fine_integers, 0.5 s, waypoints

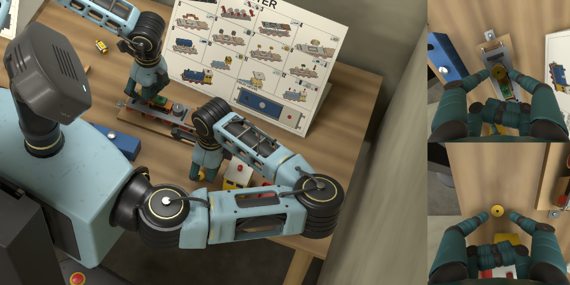R 352 -171 42, 0 0 -100, 98 17 0, 32, tips 19 -24 131, 19 24 131, -19 -19 81, -19 12 105. L 428 42 98, 0 0 -100, 99 -16 0, 30, tips 18 23 131, 19 -23 131, -19 19 81, -19 -12 105. Base. Camera -388 -540 1459, 48 24 -84, 52 -85 6
35191,-17140,4204,20183,24064,-14,3217,1853,-2403,13126,1857,2434,13122,-1857,-1922,8103,-1857,1197,10471,42816,4214,9815,-23960,-20296,-13,2959,1826,2311,13106,1857,-2268,13121,-1857,1927,8099,-1857,-1198,10473,0,0,0

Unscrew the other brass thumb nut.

35231,-17097,4240,20047,24156,-27,3249,1853,-2398,13129,1857,2489,13167,-1857,-2125,8529,-1857,2112,9169,41337,5891,10015,-31384,-1049,-13,2927,1825,2369,13087,1857,-2256,13067,-1857,2066,8485,-1857,-2117,9211,24,-51,-8
